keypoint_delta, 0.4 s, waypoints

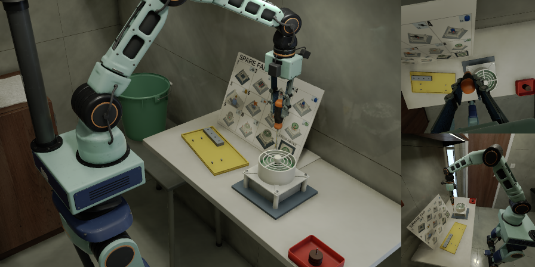R 248 696 1242, 2 100 0, 69 -1 -72, 29. Base. Camera 955, 0 54 84, 100 0 0

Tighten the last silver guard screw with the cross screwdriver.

R503499497509500466484501541 B500500500
